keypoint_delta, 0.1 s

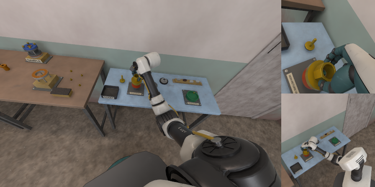R 15 525 540, 1 100 -1, -53 1 85, 38, tips 16 21 124, 24 74 125, 6 73 125, -10 40 61, -21 39 55. Base. Head -30 45. Camera 656, 6 80 60, 100 -8 0

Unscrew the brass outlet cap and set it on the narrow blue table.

R501500499505500526493500475t499521495i499487497m500490497r500500497l500500498 B500500500
